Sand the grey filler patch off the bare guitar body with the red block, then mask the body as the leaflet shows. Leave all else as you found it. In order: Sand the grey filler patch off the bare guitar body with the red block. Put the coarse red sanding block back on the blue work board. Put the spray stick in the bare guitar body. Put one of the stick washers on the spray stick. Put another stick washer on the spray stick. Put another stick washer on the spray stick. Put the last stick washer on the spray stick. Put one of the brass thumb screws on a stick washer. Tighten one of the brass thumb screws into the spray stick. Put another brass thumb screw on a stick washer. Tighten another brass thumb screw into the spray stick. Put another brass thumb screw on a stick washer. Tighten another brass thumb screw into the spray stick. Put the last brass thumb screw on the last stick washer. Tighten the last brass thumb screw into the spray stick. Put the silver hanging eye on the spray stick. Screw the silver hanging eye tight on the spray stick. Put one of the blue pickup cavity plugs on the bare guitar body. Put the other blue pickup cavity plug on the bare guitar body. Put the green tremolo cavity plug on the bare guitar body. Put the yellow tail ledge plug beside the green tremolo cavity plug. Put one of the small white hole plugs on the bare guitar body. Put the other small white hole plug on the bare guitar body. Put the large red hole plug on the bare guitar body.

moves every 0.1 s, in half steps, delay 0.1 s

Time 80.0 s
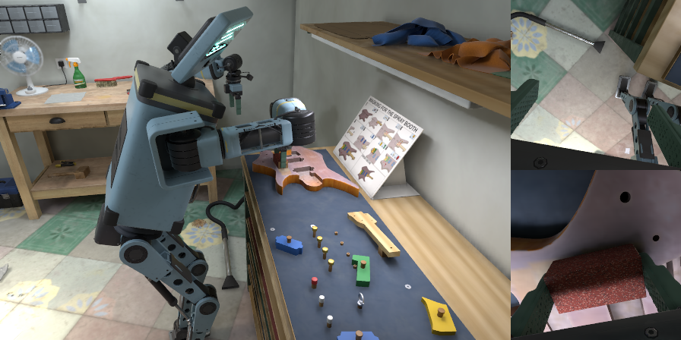C527 R523663576501600500477500597079e531596503 L473633658501600500531500405110e401594675

R529520390e531500396
R524520393e523500400
R500520469e506506476
R480520555e488514555
R470520606e475518601
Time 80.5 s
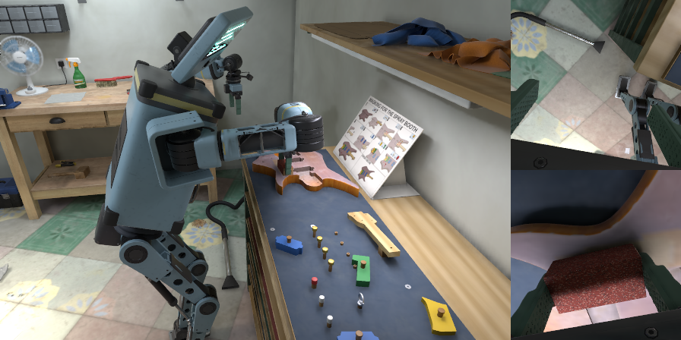C527 R526663562500600500477500597079e535594488 L473633657501600500531500405110e401594676

R475518603e471520591
R497518525e492512524
R521520439e519502441
R531520390e531500396
R524520393e523502400
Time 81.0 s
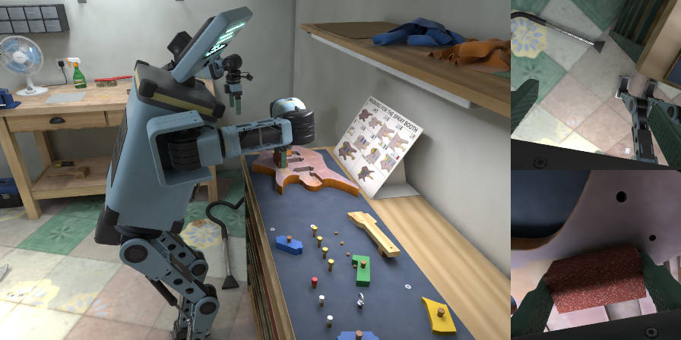C527 R523663577500600500477500597079e532595499 L473633658501600500532499405110e400594676

R500520471e505508475
R478520555e488514555
R470520606e475518601
R475518601e472518593
R497518525e492512524
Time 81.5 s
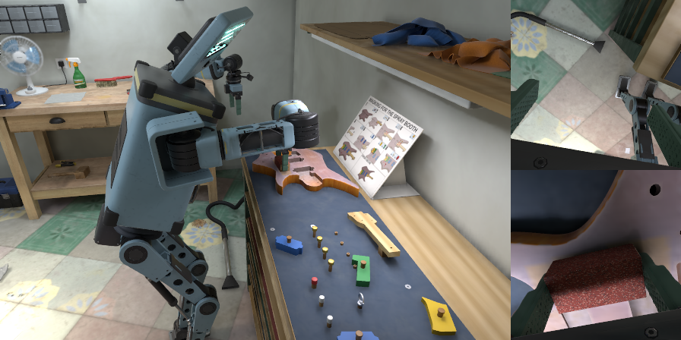C527 R524663570500600500477500597079e532595499 L473633657501600500531500405110e401594675

R521520439e519504441
R531520390e529500399
R524520393e523502400
R500520471e507508472
R478520555e488512555
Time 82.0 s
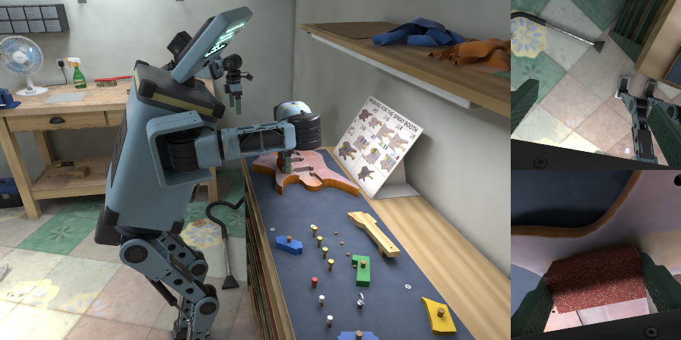C527 R526663563500600500477500597079e535594488 L473633658501600500531500405110e400594676

R470520606e475516601
R475518603e470518596
R497518525e494514520
R521520441e519504441
R531520390e531500396
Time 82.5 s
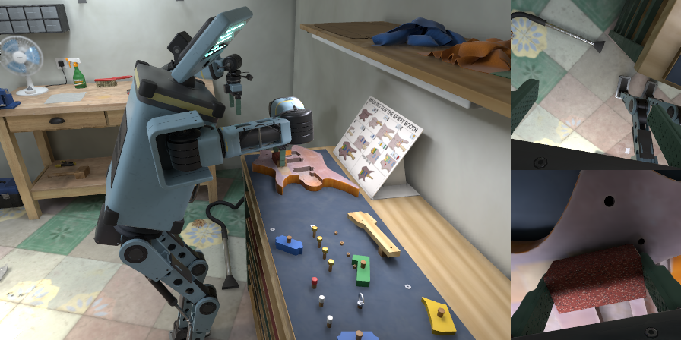C527 R522663578500600500477500597079e531596503 L473633658501600500532499405110e400594675

R524520393e523500400
R500520469e506508476
R480520555e488514555
R470518606e475518601
R475518603e470518596
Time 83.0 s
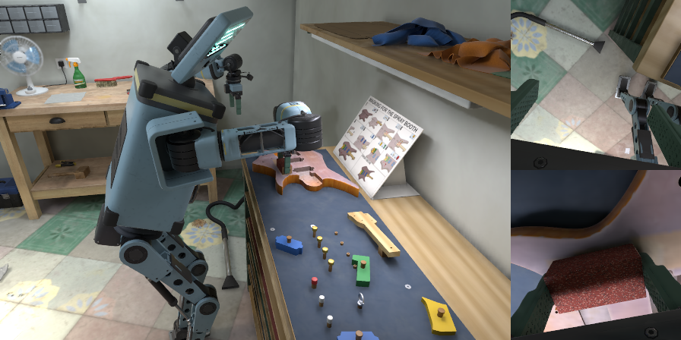C527 R526663564500600500477500597079e534595493 L473633657501600500531500405110e401594675

R497518525e492510524
R521520439e519504441
R531520390e531502396
R527520387e524500393
R514520426
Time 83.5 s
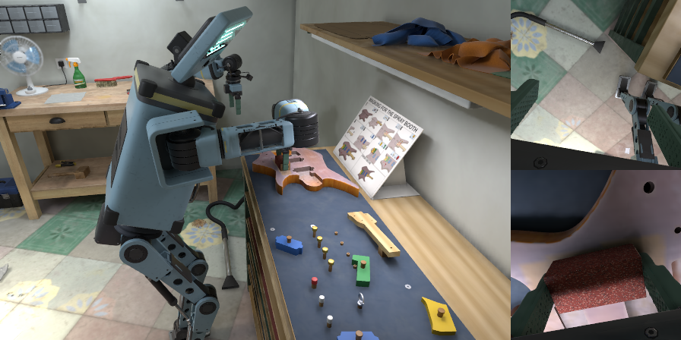C527 R525663571500600500477500597079e534595493 L473633658501600500532499405110e400594676

R506520468
hold
hold
R487520537
R473520583
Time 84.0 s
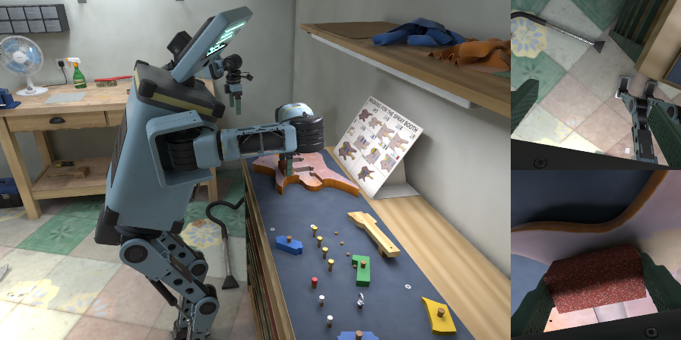C527 R527663559500600500477500597079e535594485 L473633658501600500532499405110e400594675

R467518612
R475518603e470514598
R497518525e493506524
R521518439e519502441
R531520390e529498399
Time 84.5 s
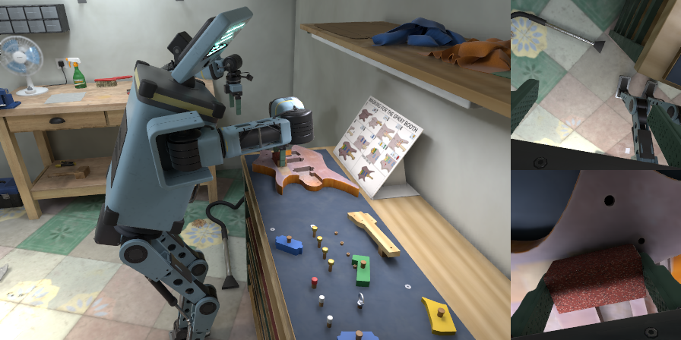C527 R522663578500600500477500597079e531596503 L473633658501600500532499405110e401594676

R524520393
R500520471
R478520555
R470518606
R475518603e470516596
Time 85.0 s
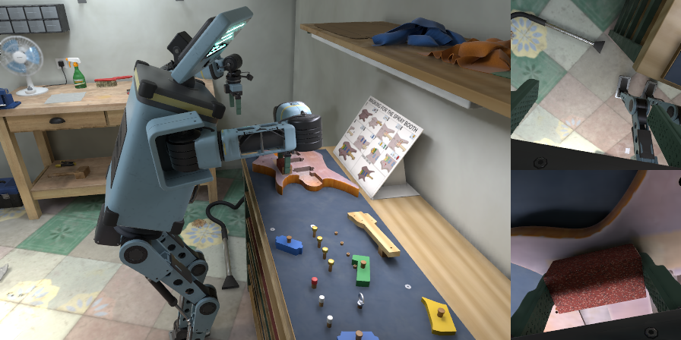C527 R525663567500600500477500597079e534595493 L473633657501600500531500405110e401594675

R497518525e492506524
R521518439e519500441
R531520390e531500396
R524520393e524502402
R500520471e506508476
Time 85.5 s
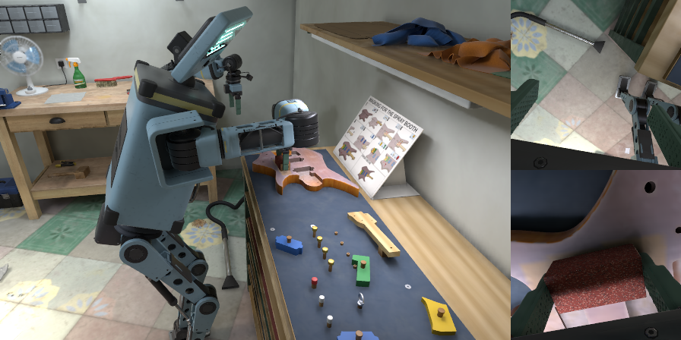C527 R525663568500600500477500597079e534595493 L473633658501600500532499405110e400594676

R478520555e488514555
R470518606e475516599
R475518601e472518593
R497518525e492512524
R521518439e519504441
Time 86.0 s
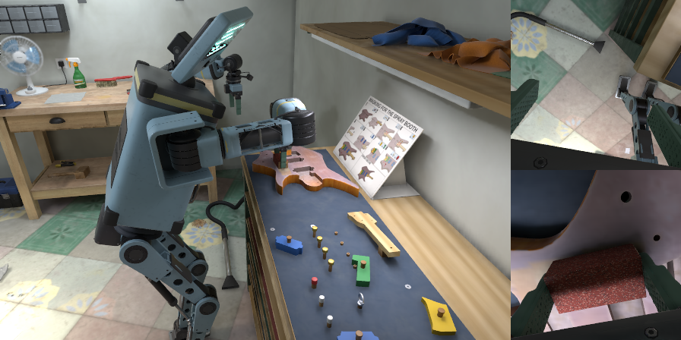C527 R522663578500600500477500597079e531596503 L473633658501600500531500405110e401594675

R531520390e529498399
R524520393
R500520471
R478520555
R470518606
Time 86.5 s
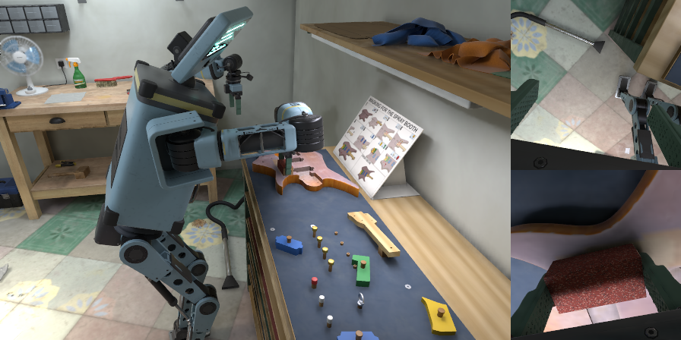C527 R526663561500600500477500597079e535595488 L473633658501600500531500405110e401594676

R475518603e471516591
R497518525e492506524
R521518439e519500441
R531520390e530500394
R524520393e523502400
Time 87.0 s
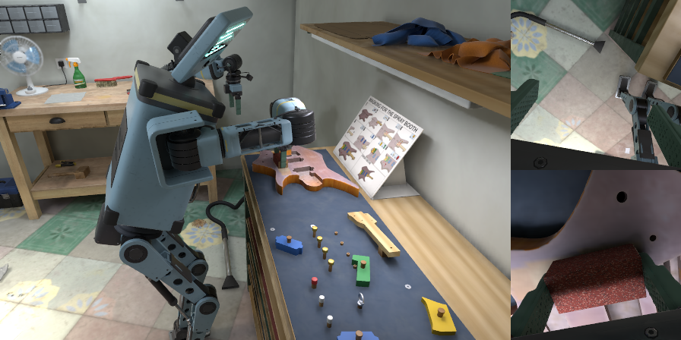C527 R524663574500600500477500597079e532595499 L473633659501600500532499405110e400594676

R500520471e506506476
R478520555e488514555
R470518606e475518601
R475518601e472518593
R497518525e492512524
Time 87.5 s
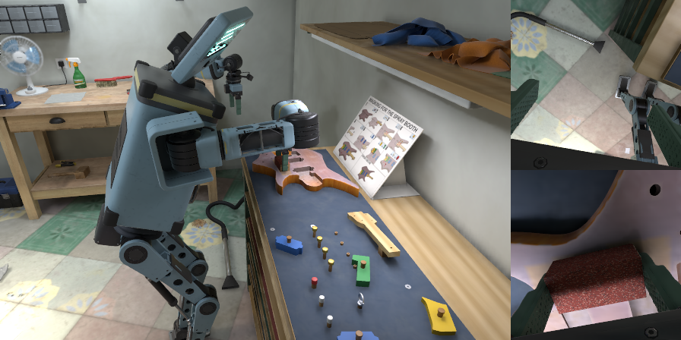C527 R523663573500600500477500597079e532595499 L473633657501600500531500405110e401594675

R521518439e519504441
R531520390e529498399
R524520393
R500520471
R478520555
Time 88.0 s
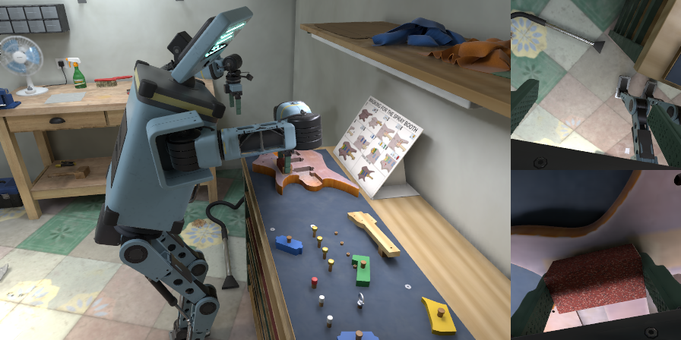C527 R526663563501600500477500597079e535594488 L473633658501600500531500405110e400594676

R470518606
R475518603e470514596
R499518525e492506524
R521518439e519502441
R531520390e531502396
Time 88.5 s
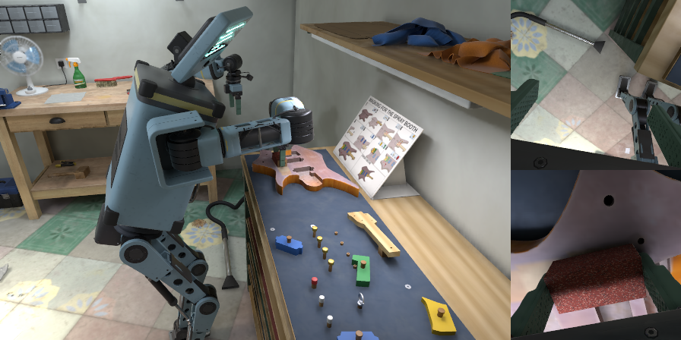C527 R522663578500600500477500597079e531596503 L473633658501600500532499405110e401594676

R524520393e523502400
R500520469e506506476
R478520555e488512555
R470518606e475518601
R475518603e472520593
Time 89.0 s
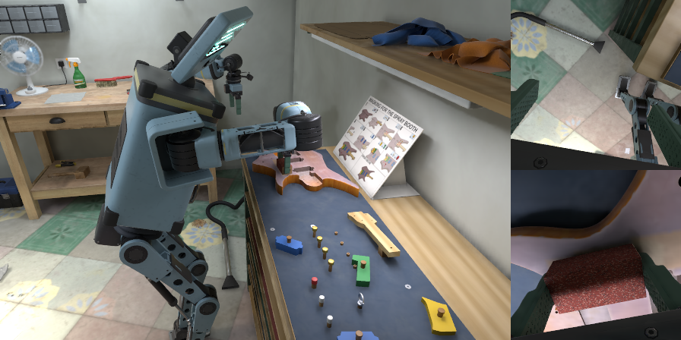C527 R525663567500600500477500597079e534595493 L473633657501600500531500405110e401594675

R497518525e494514520
R521518439e519504441
R531520390e529498399
R524520393e523500400
R500520471e506506476
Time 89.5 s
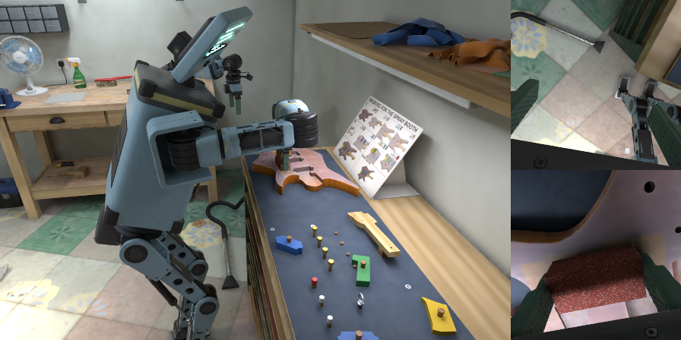C527 R525663571500600500477500597079e534595493 L473633658501600500532499405110e400594676

R478520555e488512555
R470518606e475518601
R475518601e472520593
R499518525e494514520
R521518439e519504441
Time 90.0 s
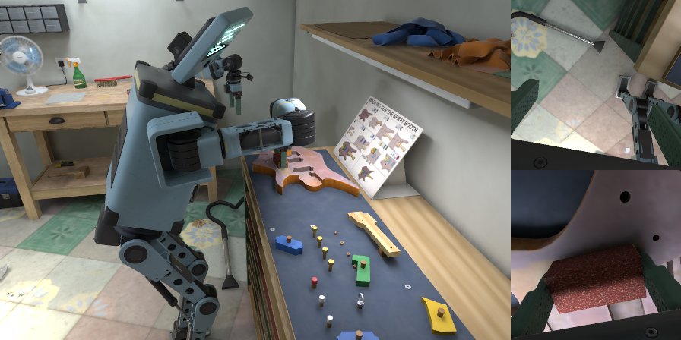C527 R523663576500600500477500597079e531596503 L473633658501600500531500405110e401594675

R530520392e529498397
R524520393e523500400
R500520471e507508472
R478520555e488514555
R470518604e475516601
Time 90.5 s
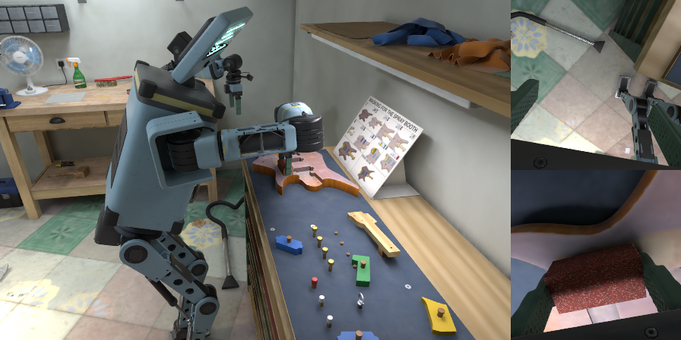C527 R526663562500600500477500597079e535595488 L473633657501600500531500405110e401594676

R475518603e471518591
R499518525e494512520
R521518441e519502441
R531520390e530500394
R524520393e523500400
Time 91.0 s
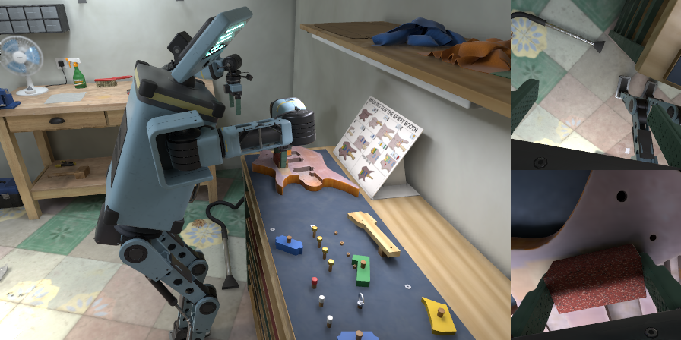C527 R524663574500600500477500597079e532595499 L473633659501600500532499405110e400594676

R500520471e505506475
R478520555e488514555
R470518606e475518601
R475518601e472518593
R497518525e494514520
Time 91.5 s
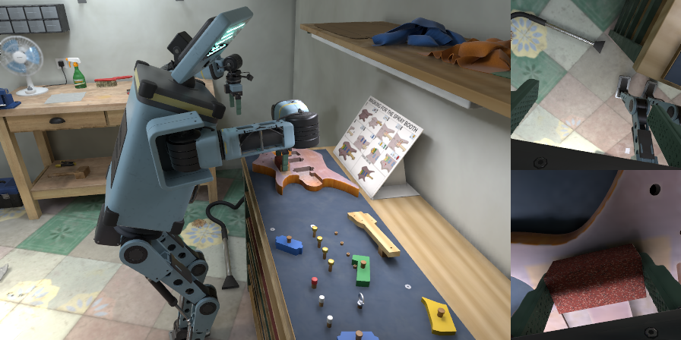C527 R523663573500600500477500597079e532595499 L473633657501600500531500405110e401594675

R521518439e519504441
R532520392e529498399
R527520387e524500393
R514520426e513502430
R506520468e506508466
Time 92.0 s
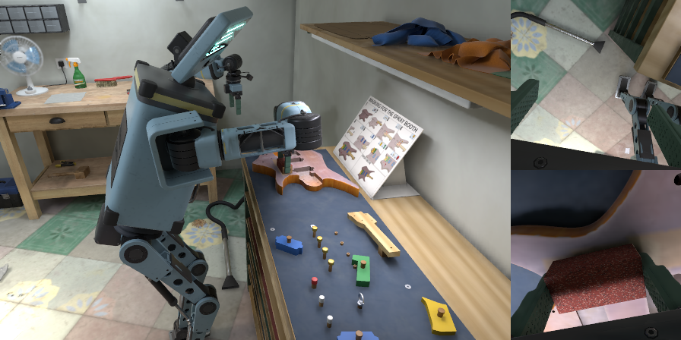C527 R526663565500600500477500597079e535594488 L473633658501600500531499405110e400594676

hold
hold
R504498487
R506480478500502500500
R513470455500518500500
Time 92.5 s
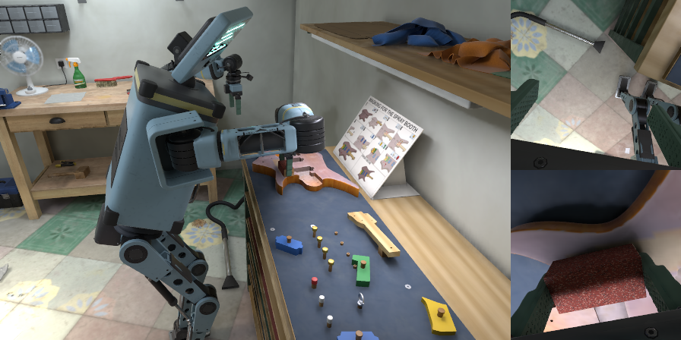C527 R527663559500600500477500597079e535594484 L473633658501600500532499405110e401594676

R519474429500538500500e501480424
R523486408500550500500e497484405
R527496397500556502500e492492396
R528502393500556502500e485498391
R528502393500556500500e477502394
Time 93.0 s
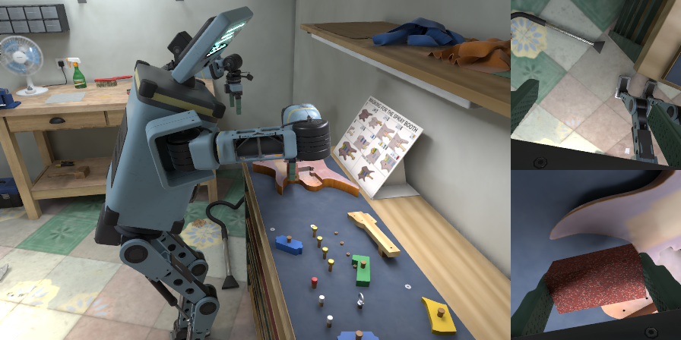C527 R531658541501600501506499600079e535590463 L473633658501600500531499405110e400594675

R528500393498556500500e470500400
R528502393498556500500
R530502392500554500500
R530500392500554500500
R528500393500554500500
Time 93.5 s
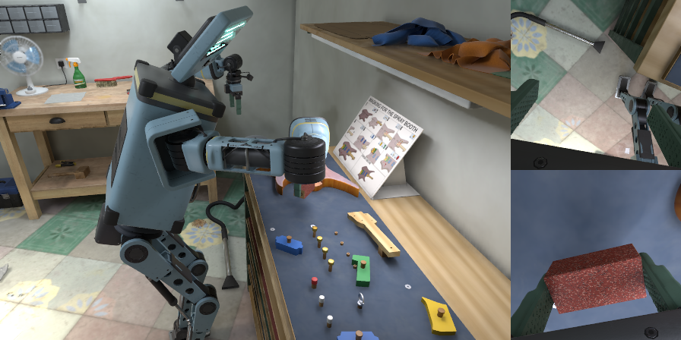C527 R539658509500600501560499580079e526592435 L473633658501600500531499405110e400594675

R528500393498556500500
R528500393498556500500e441506426
R528500393500554500500e438506433
R528500393500554500500e439512441
R528500393500556500500e441516450
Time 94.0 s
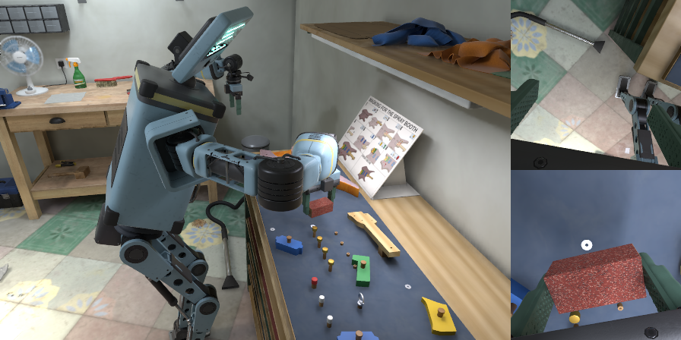C527 R546658480500600501592499540079e510594413 L473633658501600500531499405110e400594675

R525502391498556500500e444514456
R528500393500554500500
R526502393500554500500
R526500393500554500500
R528500393498556500500
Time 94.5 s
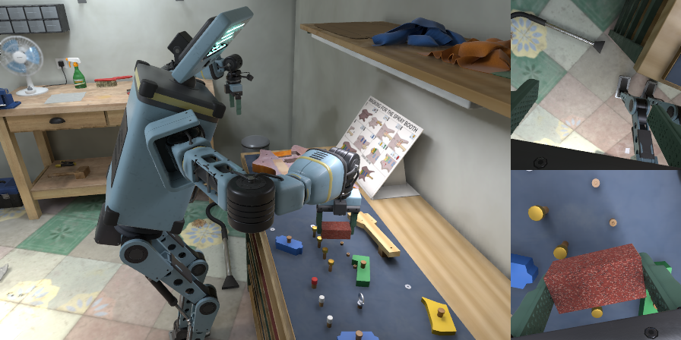C527 R553658451500600501599500488079e495598402 L473633658501600500531500405110e400594675

R528500395498556500500
R526500395500554500500
R526500393500554500500
R528500393500554500500
R528500395500556498500
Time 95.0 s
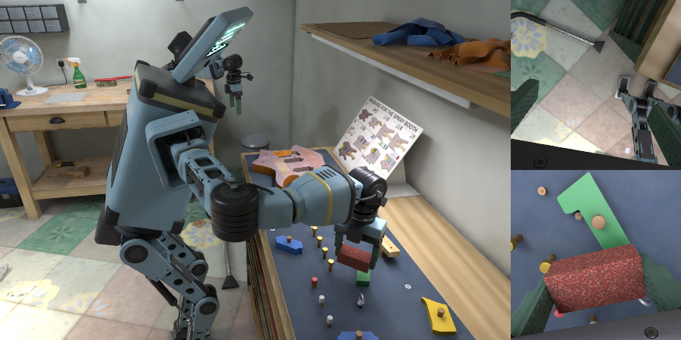C527 R561658422500600501580500441079e488600398 L473633658501600500531500405110e400594675

R526502395498556498500
R527502397498556500500
R526510405500556500500
R523522418500552500500
R517538442498532500500e527498515
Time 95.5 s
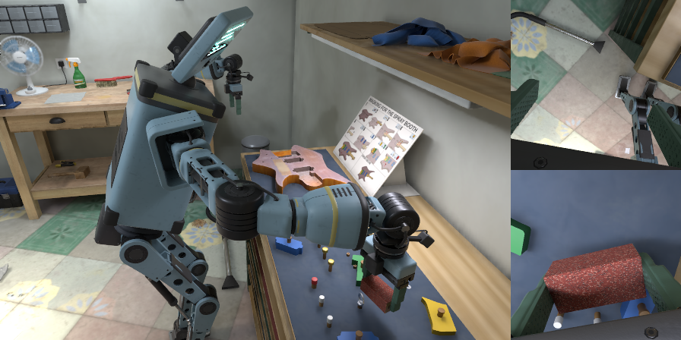C527 R568659394500600501539501408079e492600400 L473633658501600500531500405110e400594675

R511548465498510498500e523502512
R507542484e511502506
R501534496
R500516502
hold
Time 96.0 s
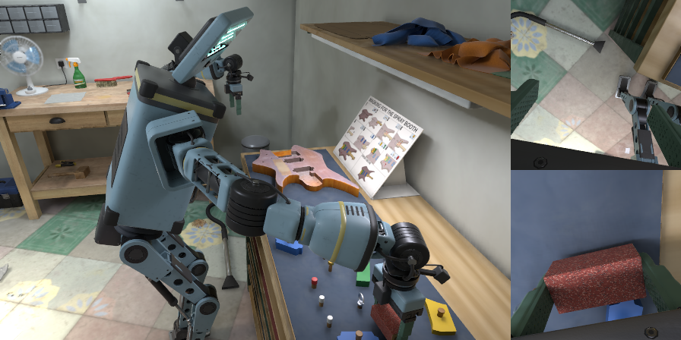C527 R570669385501600500526500403079e497600403 L473633658501600500531500405110e401594676

hold
R500500500
R500502500
R502508502
R504516501
R504518499
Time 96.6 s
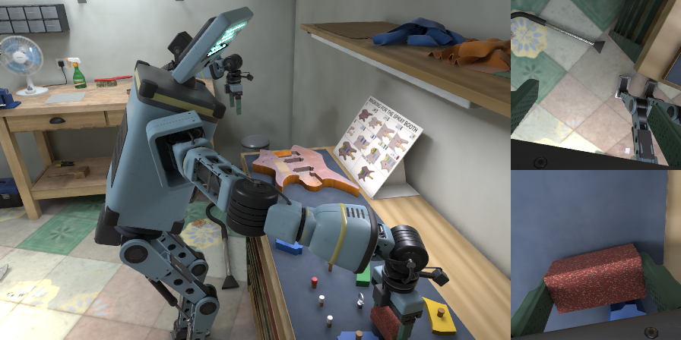C527 R570671385501600500526500403079e497601403 L473633658501600500531500405110e401594676

R502514500
hold
hold
R500500500
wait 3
R500500500500500500511
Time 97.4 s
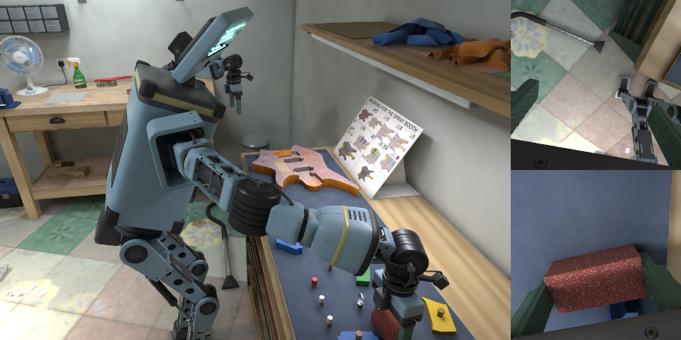C527 R571673385501600500526500403079e498601404 L473633658501600500531500405110e401594676

hold
hold
hold
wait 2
R500480500
R499458504
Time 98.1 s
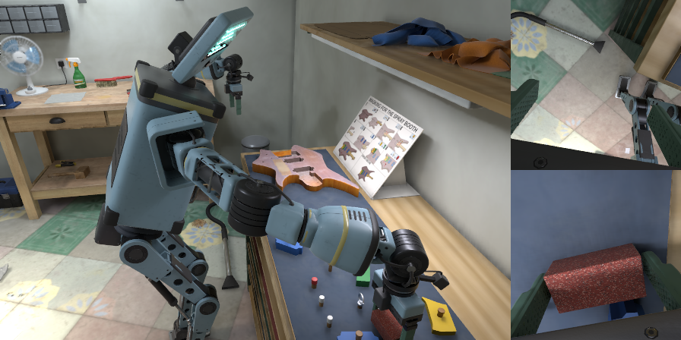C527 R570673385500600500526500403090e498601404 L473633658501600500531500405110e401594676

R502438518500498500500
R505432538500490502500
R511452565499472504500
R513480589497454505500
R514496601497446505500
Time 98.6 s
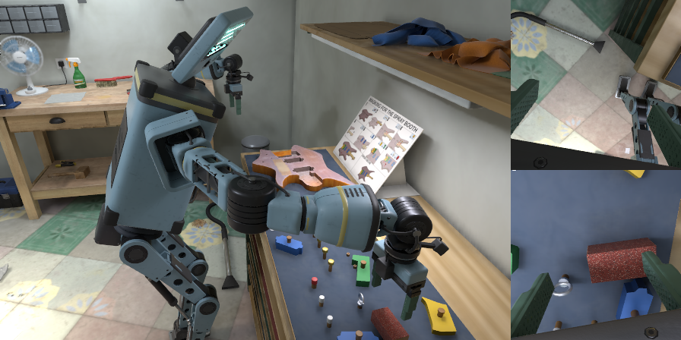C527 R572659395499600499540500408090e497598403 L473633658501600500532500405110e401594676

R515500605499448504500
R517500607499450504500e529488521
R517500605496452503500
R517498605496452503500
R515500605496452503500
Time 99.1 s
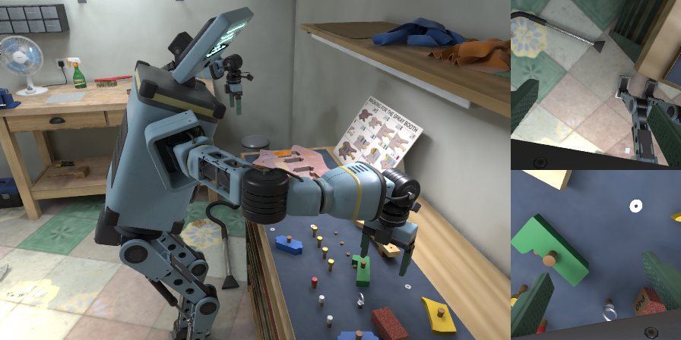C527 R577659424497600495578499437090e504596408 L473633658501600500531500405110e401594676

R515502607496452503500
R517500607498452502500
R517500605498452502500e547486550
R517500605496450501500
R517500605496448501500
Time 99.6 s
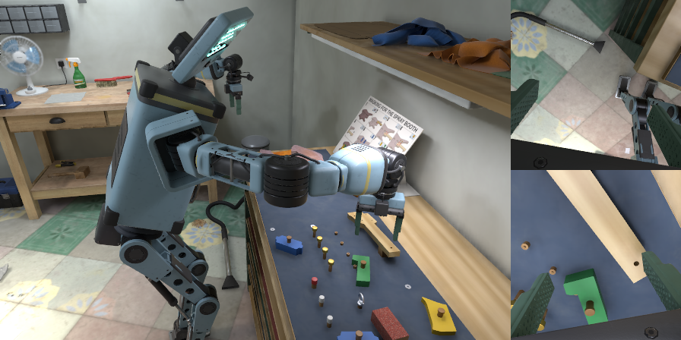C527 R581659452498600491598500478090e515594419 L473633658501600500531500405110e401594676

R516506601496450501500
R514512583496460501500
R510516561498472500500
R505522534
R503522516e507502513
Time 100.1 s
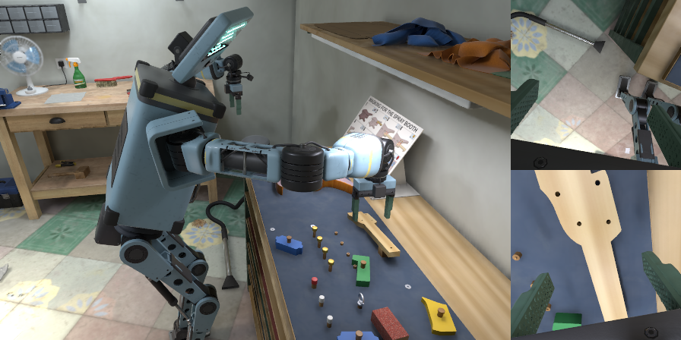C527 R585661474501599487599501515090e525594433 L473633658501600500531500405110e401594676

R501514506500500498500
hold
hold
hold
hold
hold
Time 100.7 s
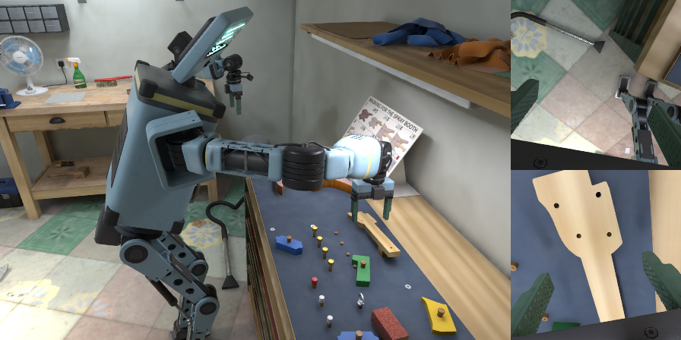C527 R585664475502599487599500515090e526594435 L473633658501600500531500405110e401594676

R504506491502500500462
R507516484502498502500
R506526487
R503532493500500500500
R502526498
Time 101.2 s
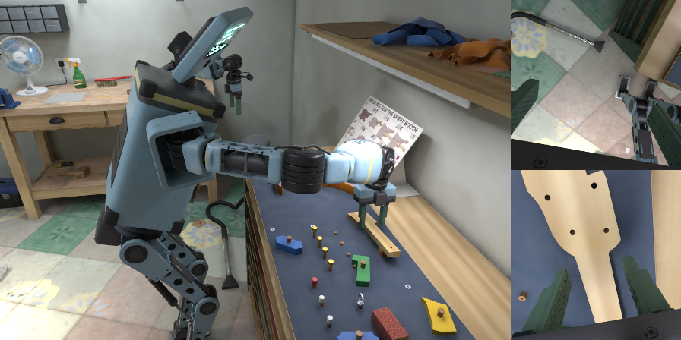C527 R586668473501599488599501515052e526596434 L473633658501600500531500405110e401594676

R500518498
hold
hold
hold
R500500500500500500460
R500500500500500500460
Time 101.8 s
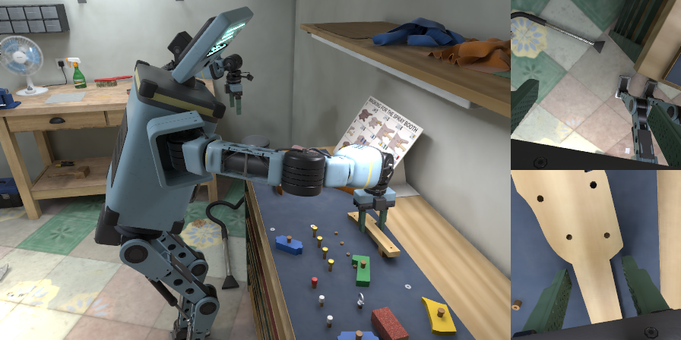C527 R586671472501599488599500515052e526598434 L473633658501600500531500405110e401594676

R500500500500500500460
R500500500500500500468
hold
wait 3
R500478500
R498450502
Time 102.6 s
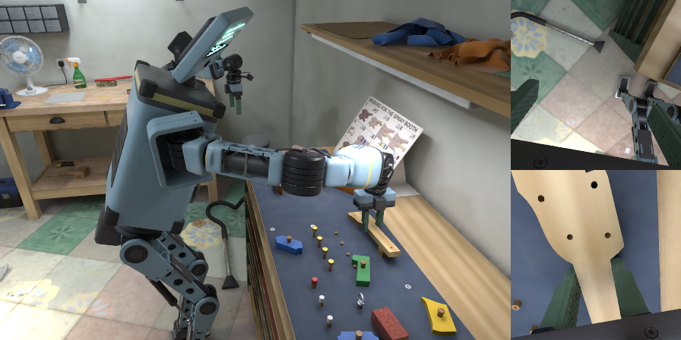C527 R586671473502599488599500515031e526598434 L473633658501600500531500405110e401594676

R496422511
R492412524e499462504
R483432556502498500500e505464517
R472464587504494501500e515476534
R467488602504494501500
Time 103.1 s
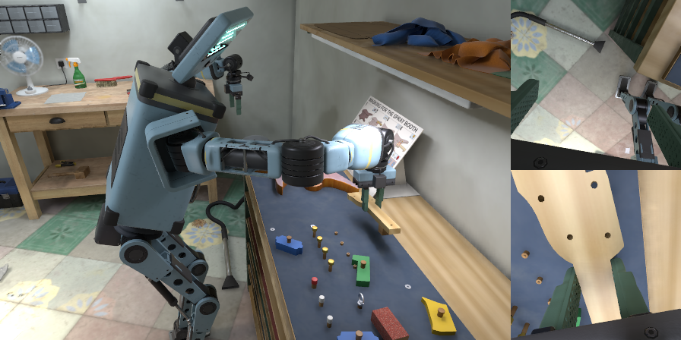C527 R584653479502599489599500516031e526590435 L473633658501600500531500405110e401594676

R466496607504494501500
R464502607505494503500
R466498607507494503500e519496555
R466500607506494501500e518494560
R466500607506494501500e517496566
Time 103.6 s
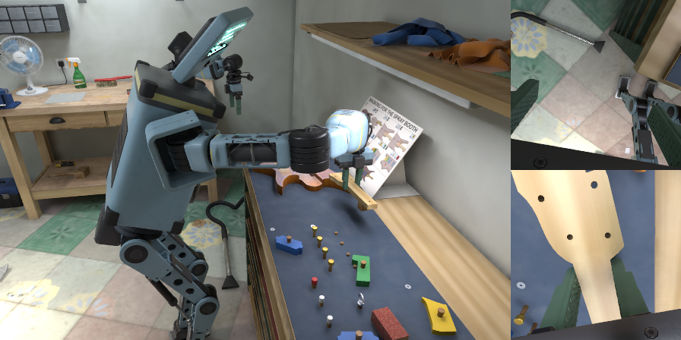C527 R575652507501600494598501521031e532589449 L473633658501600500531500405110e401594676

R466500607506496501500
R466500605504496501500
R466504605504494501500
R469506602506494501500e507506576
R476524576504496501500e504512560
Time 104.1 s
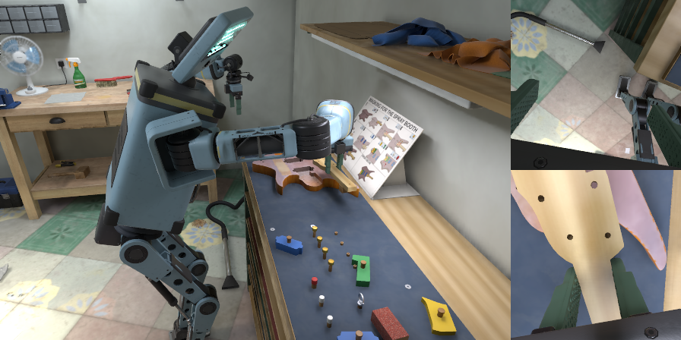C527 R566652536500600498597501526031e535590468 L473633658501600500531500405110e401594676

R485536546e501516538
R494536520e499514516
R499530504
R500516500
hold
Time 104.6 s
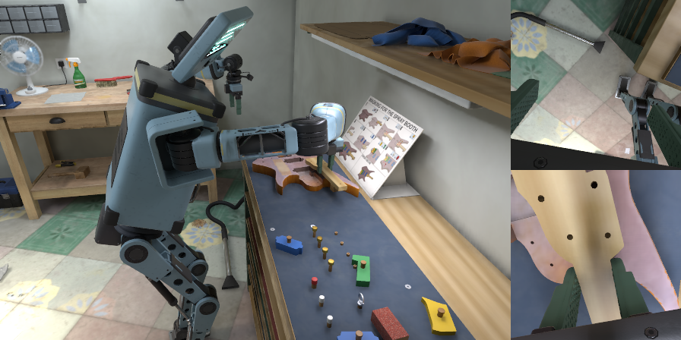C527 R563660547500600500596500528031e536593477 L474633658501600500531500405110e400594675

hold
hold
hold
R494500489
R488502478
R481506465502498500500
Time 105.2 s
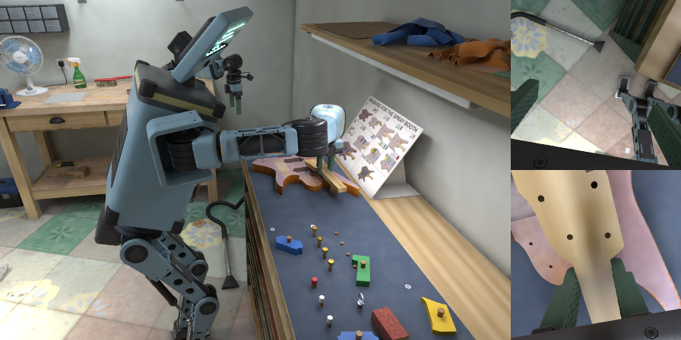C527 R562661547500600500596500528031e536593476 L473633658501600500531500405110e400594675

R475508454
R473508448500500500500
R475506454
R484506472
R494506491
